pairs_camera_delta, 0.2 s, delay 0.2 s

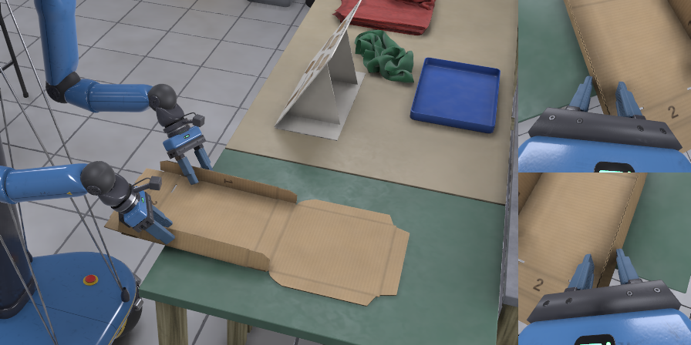R -221 138 1761, 60 56 56, 19 58 -79, 42. L -152 7 1938, 44 89 11, -71 42 -56, 44. Base. Camera 1999, 3 -80 -60

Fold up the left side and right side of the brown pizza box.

R: position x=+25 y=-1 z=+18 rotation rx=-3.3 ry=-10.7 rz=+2.5 grip=-1 | L: position x=+13 y=+24 z=-15 rotation rx=+7.7 ry=+2.9 rz=+8.4 grip=-1 | base forward=+0 left=+0 turn_left=+0.0
